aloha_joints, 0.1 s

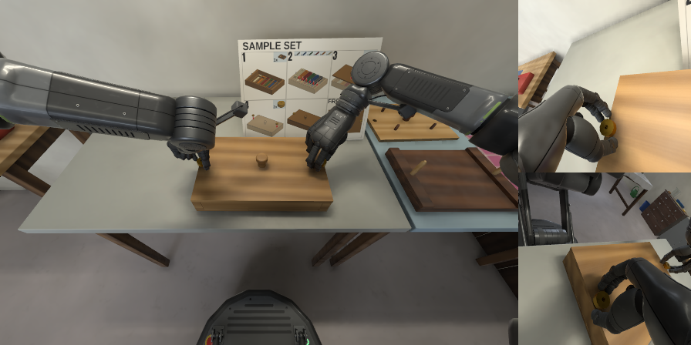R joints 103 39 -95 78 131 -89 -92, 497 -172 76, -1 1 -100, -64 77 1, 32, tips 15 23 125, 23 70 126, 6 70 126, -10 40 66, -21 39 59. L joints 125 30 -119 117 71 -86 125, 499 155 77, 1 -1 -100, -78 -63 0, 32, tips 15 -23 124, 24 -70 125, 6 -70 125, -10 -40 66, -22 -39 60. Torso joints 178. Base. Head 0 43. Camera 160 -1 471, 60 0 -80, 0 -100 0
[2.187, 0.531, -2.079, 2.036, 1.237, -1.501, 2.185, 0.34, 0.015, -0.023, 0.124, 0.024, -0.070, 0.125, 0.006, -0.070, 0.125, -0.010, -0.040, 0.066, -0.022, -0.039, 0.060, 1.804, 0.687, -1.663, 1.363, 2.280, -1.548, -1.610, 0.34, 0.015, 0.023, 0.125, 0.023, 0.070, 0.126, 0.006, 0.070, 0.126, -0.010, 0.040, 0.066, -0.021, 0.039, 0.059, 0.178, 0.000, 0.000, 0.000, -0.001, 0.752]

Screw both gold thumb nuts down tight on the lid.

[2.156, 0.380, -2.068, 1.832, 1.500, -1.697, 2.541, 0.33, 0.014, -0.023, 0.124, 0.024, -0.070, 0.125, 0.006, -0.070, 0.125, -0.010, -0.040, 0.066, -0.021, -0.039, 0.060, 1.809, 0.531, -1.678, 1.228, 2.219, -1.825, -2.018, 0.34, 0.015, 0.023, 0.125, 0.023, 0.070, 0.126, 0.006, 0.071, 0.126, -0.010, 0.039, 0.065, -0.021, 0.039, 0.058, 0.178, 0.000, 0.000, 0.000, -0.004, 0.752]
